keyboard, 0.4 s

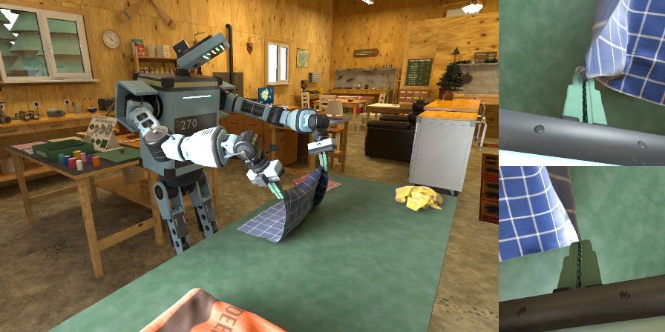R 97 373 906, 52 84 16, 74 -35 -57, 2. L 317 378 1190, 9 90 -43, -75 35 57, 2. Base. Camera 1374, 0 29 96, 100 2 0

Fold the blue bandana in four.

R> d3 f28 w8 k3 l6 z3 L> d4 f29 w10 i3 q3 l11 x1
